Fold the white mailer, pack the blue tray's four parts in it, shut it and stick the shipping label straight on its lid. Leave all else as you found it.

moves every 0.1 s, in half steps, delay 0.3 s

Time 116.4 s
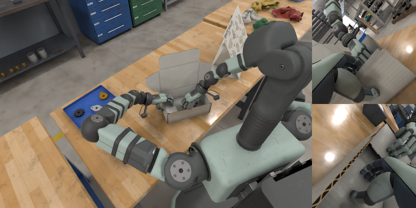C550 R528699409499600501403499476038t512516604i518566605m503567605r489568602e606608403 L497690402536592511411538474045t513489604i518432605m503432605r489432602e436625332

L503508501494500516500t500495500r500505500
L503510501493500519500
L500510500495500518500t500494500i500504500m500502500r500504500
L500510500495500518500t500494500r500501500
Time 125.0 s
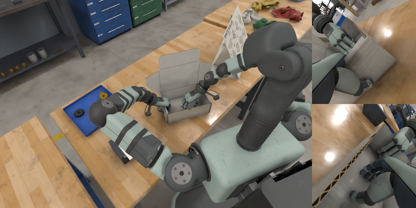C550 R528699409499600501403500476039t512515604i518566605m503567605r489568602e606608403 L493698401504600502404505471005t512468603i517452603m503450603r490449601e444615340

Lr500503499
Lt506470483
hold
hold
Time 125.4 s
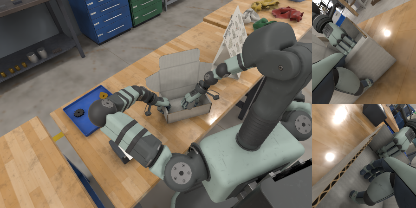C550 R528699409499600501403500476039t512515604i518566605m503567605r489568602e606608403 L493698401504600501404504471004t512468603i516452603m504451603r490450601e444615340

Lr500504499
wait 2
L504508500t505476488i501509496m500504498
L504516500t504481491i501506498m499503499r500503499
L502520499t504484494i501504499m499501500r500502499
L502526499t503486495i500501500
L500528500t502486495i500503499m500499501r501501500
L499528498t502487495
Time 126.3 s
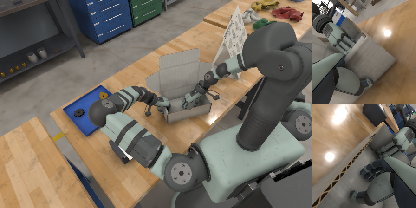C550 R528699409499600501403500476039t512515604i518566605m503567605r489568602e606608403 L493699401504600502404505472005t512469603i517452603m503451602r489451601e444615340

L499530498i500502500
L498532496t502488496
Li500501499m500499500
L498532496t501489496
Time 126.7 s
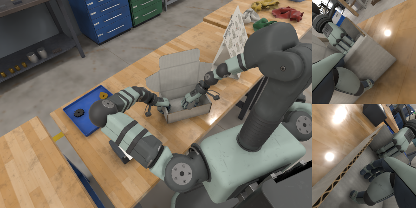C550 R528699409499600501403500476039t512515604i518566605m503567605r489568602e606608403 L493699402504600503404505472006t512470603i518452603m503450603r490451602e444616340

Li500501499
Lt501489497
hold
Li499500500
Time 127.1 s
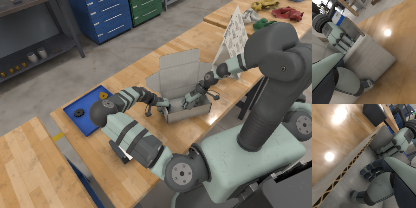C550 R528699409499600501403499476039t511515604i518566605m503567605r489568602e606608403 L493699402504600503404505472007t512470603i518452603m503449603r490451602e444616340

hold
hold
hold
L496530497t502490496
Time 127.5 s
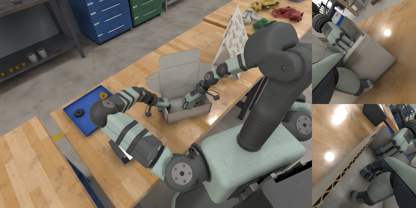C550 R528699409499600501403499476039t512515604i518566605m503567605r489568602e606608403 L493700402504600503404505472007t512471604i517452603m503449603r490451602e444616341

Lt501491497i500499500m500499500r499500500
Lt501492498m500499501
Lt501493498i501499501
Lm500499501
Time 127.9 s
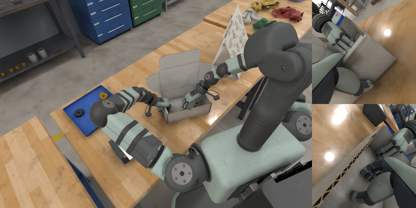C550 R528699409499600501403499476038t511516604i518566605m503567605r489568602e606608403 L493700402504600503404505472008t512471604i517451603m503449603r490451602e444616341

Lt501493498
Li500499500
hold
Lt501494499m500499500
L498524496t501499500i500495501m500496501r500495501
L501516497t500510501i500488502m500490501r500487501
L501506497t500516500i500484501m500486500r500483501
L502498499t500517500
L502488499t500510500r500492499
L502480499i500497500
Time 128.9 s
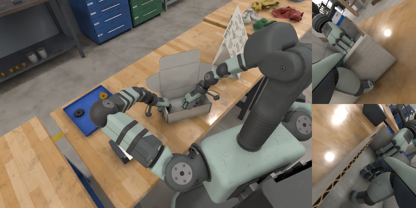C550 R528699409499600501403500476038t512515604i518566605m503567605r489568602e606608403 L494699402504600503404505471017t512474604i518445605m503444605r489446602e444616341

L502486499
hold
hold
hold
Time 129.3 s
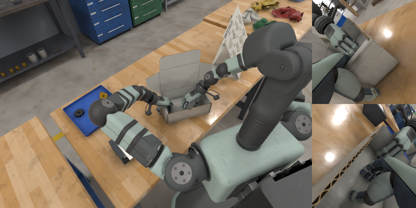C550 R528699409499600501403500476038t512515604i518566605m503567605r489568602e606608403 L494697402505600502404505471043t512489605i518433605m503433605r489433602e444614340

hold
hold
L501502502
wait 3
R514506502 L500476500
R520484504499498498500e521496497 L500450500499500503500
R517454503e527482487 L504436498
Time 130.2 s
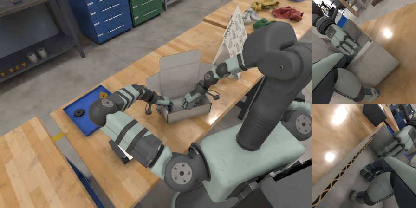C550 R528699409499600501403500476038t512515604i518566605m503567605r489568602e606608403 L494696402505600502404505471044t512489605i518432606m503433605r489432602e444614340

R511426499t500498500 L505432496
R505412497m500501500 L502434495
R501406497i500501500 L500442496
R499418498498500501500 L499466498
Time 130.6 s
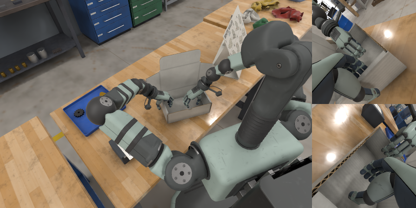C550 R531692410500600500403500475042t512513605i518567605m503567605r489568602e610606401 L494686402504600501404504471044t512489605i518432606m503433605r489432602e445609337

R500436500 L500490500
R500462500
hold
R502500499
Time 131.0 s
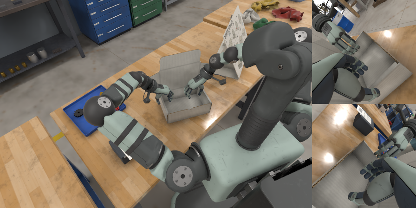C550 R532674409500600500403500475043t512512605i518568605m503568605r489568602e615596394 L494676402504600501404504471044t512489605i518432606m503433605r489432602e446604333

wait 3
R501500497 L501498497
R503498496
hold
R501500497
L501500497
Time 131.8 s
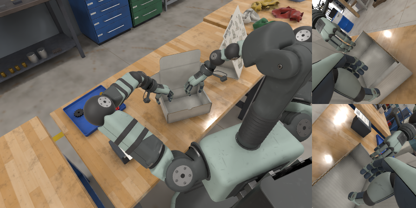C550 R532671410500600500403500475044t512512605i518568605m503568605r489568602e616595393 L494676402504600501404504471044t512489605i518432606m503433605r489432602e446604333

hold
Lt500501500i500499500
Lt500505501i500494501m501496501r501505499
Lt500513500i501487500m501489501r501521490
Lt500518499i502482499m502482501r502531473
Lt500516498i502487499m502482500r502528462
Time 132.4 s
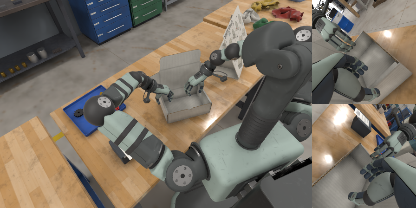C550 R532671410500600500403500475044t512512605i518568605m503568605r489568602e616595393 L494676402504600501404504471044t512489605i518432606m503433605r489432602e446604333

Li501492498m501488499r502514465
Li501497499
Lr500500492
Lr500500497
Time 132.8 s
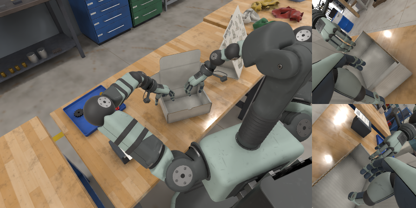C550 R532671409500600500403500475044t512512605i518568605m503568605r489568602e616595393 L494676402504600501404504471079t512506604i519414605m505416606r491463577e446604333

R512488501500502500500 L482492495500496500500t500498501i500502500m500503500
R529472508500506500500 L447480492500486500500t500496501i500503500m500505500
R546454513500508500500 L417470489501476502500i500503500m500505500e476504454
R558442514500510500500 L398466487498470501500t500495501i500499499m500505500
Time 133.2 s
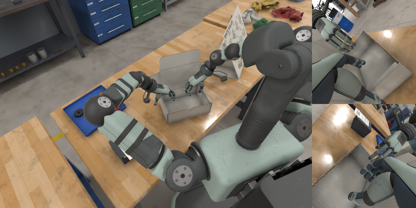C550 R532671409500600500403500475044t512512605i518568605m503568605r489568602e616595393 L494676402504600501404504471081t512510603i520414605m505411605r492467556e446604333

R565436520500514500500 L384472489498462501500m500505500
R567434523500514500500 L378480497500454500500i500497498
R569434522500514500500 L381492502498446501500i500492498
R569434522500514500500 L387502506498440501500t500499499
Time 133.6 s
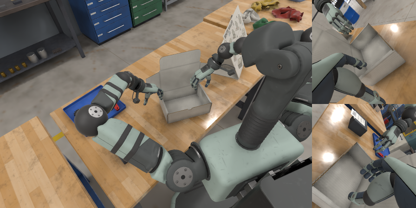C550 R541662413500600500402500481044t512512605i518568605m503568605r489568602e625592387 L477670400503600501410503456075t512506604i520421607m505416605r492467555e441604323

R567434523500514500500 L393508507499438503500t500498499
R567434523499514498500 L396512510498438501500t500499500i500499500m500502500
R569434522501514497500e519492471 L399512511498438501500t500491501i500506501m500506500r500499498
R569434522502512499500 L401514510499438503500t500499500i500502500m501500500r500499500
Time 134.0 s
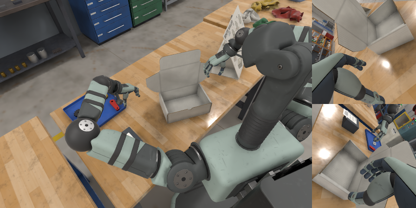C550 R556647418499600500400499492044t512512605i518568605m503568605r489568602e636590378 L450668400503600501435503424073t512503605i519416606m505420605r492467555e437607313

R569434522500512500500 L401514510499438503500i500503499m500498500e494518510
R568436521499514498500e500492487 L402514509500438500500t500504499i500502499m500497500r500500501
R566436521499514498500e495494498 L401516510500438500500
R563438521500514500500e482486500 L401514512499438503500
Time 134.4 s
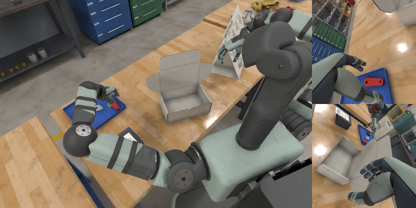C550 R570632424500600500400499502044t512512605i518568605m503568605r489568602e642589371 L427672403501600501478501403064t512497605i519418606m505423605r492466554e435610312

R556446520502512499500e472480498 L410512510499442503500
R545456514501508497500e469478500 L422510509499450503500
R530470508499506498500e474482501 L445506506501466502500
Re486494502 L479502501500486500500
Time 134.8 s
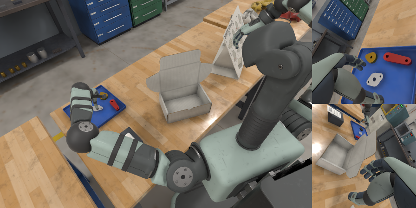C550 R585618429499600500401499513044t512512605i518568605m503568605r489568602e641587368 L404675405501600500526500403068t512501604i519420605m505420605r492466555e435613318

hold
hold
hold
hold
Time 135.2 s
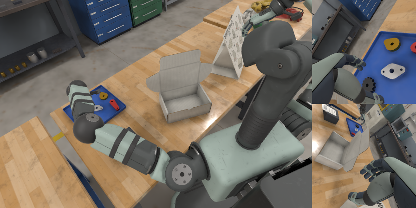C550 R591612431500600500402500518044t512512605i518568605m503568605r489568602e637583368 L392677407500600500550500414069t512501604i519420605m505420605r492466555e436614325

L502498499 B501500501
B508500505
B520501514
B531501523
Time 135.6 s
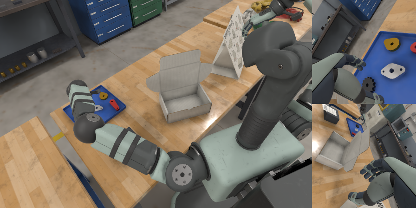C550 R592612431500600500402500518044t512512605i518568605m503568605r489568602e636583367 L392677407500600500550500413069t512501604i519420605m505420605r492466555e436614325

B539502528
L497504504500500500500 B540502528
B535501525
R506494488 B525501518
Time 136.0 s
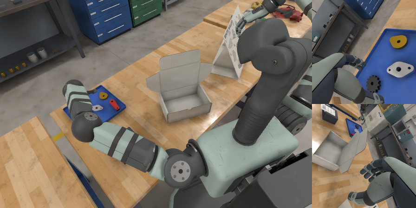C550 R584611439500600500401500514044t512512605i518568605m503568605r489568602e630583378 L386676407500600500553500415069t512501604i519420605m505420605r492466555e433615328

B512501509
hold
hold
hold
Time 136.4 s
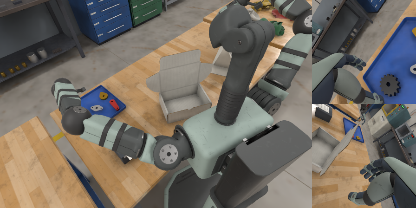C550 R566612457501600499400501506044t512512605i518568605m503568605r489568602e619583397 L371678409500600500560500420069t512501604i519420605m505420605r492466555e425614331

hold
hold
hold
hold
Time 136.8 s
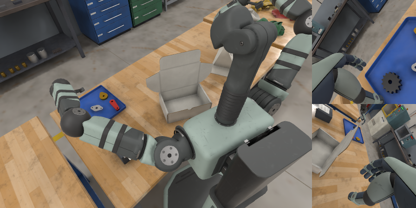C550 R567611455500600500400500506044t512512605i518568605m503568605r489568602e618583398 L372676407500600501560501420069t512501604i519420605m505420605r492466555e425614331

hold
hold
L503530501500498500500m500499500
L504560505500496500500t500501500
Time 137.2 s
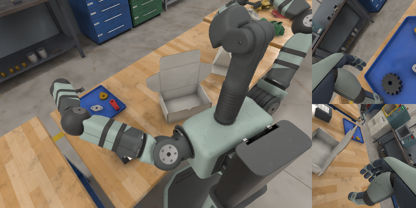C550 R566612456500600500400500506044t512512605i518568605m503568605r489568602e618583398 L371677408500600500560500420069t512501604i519420605m505420605r492466555e425614332

L504572505500496500500
L503566505500496500500
L503554501
L502538499
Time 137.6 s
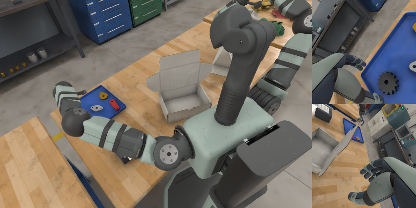C550 R566612456500600500400500506044t512512605i518568605m503568605r489568602e618583398 L372684409500600500561500421069t512501604i519420605m505420605r492466555e424617332

L504532498
L502526499
L501516497
hold
